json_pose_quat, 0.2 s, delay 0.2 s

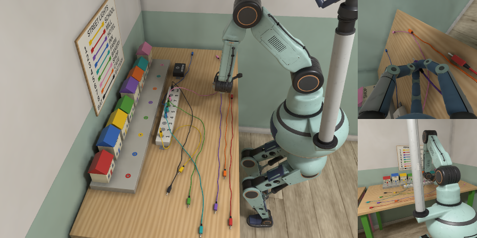R 295 -215 824, 1 -81 -58, 0 58 -81, 2, tips 0 -4 143, 10 3 146, -12 3 146. Base. Camera 329 1078 1790, 11 -71 -69, -99 -13 -2
{"arm": {"position": [0.295, -0.215, 0.824], "rotation": [0.004, 0.000, 0.890, -0.457], "gripper": 0.002, "thumb": [0.000, -0.004, 0.143], "index": [0.010, 0.003, 0.146], "middle": [-0.012, 0.003, 0.146]}, "base": [0.000, 0.000, 0.000]}

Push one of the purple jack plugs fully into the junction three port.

{"arm": {"position": [0.329, -0.143, 0.850], "rotation": [0.015, 0.047, 0.934, -0.355], "gripper": 0.000, "thumb": [0.000, 0.003, 0.139], "index": [-0.008, -0.005, 0.135], "middle": [0.007, -0.004, 0.135]}}
